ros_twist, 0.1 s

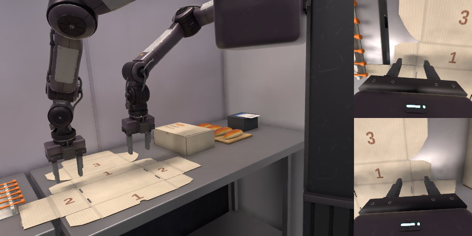R 509 -57 70, 15 -8 -99, -42 -91 1, 60. L 618 173 43, 15 -8 -99, -43 -90 0, 59. Base. Camera -93 692 367, 49 -85 -20, -87 -49 -7

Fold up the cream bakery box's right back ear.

right_twist: {linear: {x: -0.013, y: -0.008, z: -0.164}, angular: {x: 0.00, y: 0.00, z: 0.00}}
right_gripper: {position: 0.060}
left_twist: {linear: {x: 0.000, y: -0.012, z: -0.070}, angular: {x: 0.00, y: 0.00, z: 0.00}}
left_gripper: {position: 0.060}
cmd_vel: {linear: {x: 0.000, y: 0.000}, angular: {z: 0.00}}
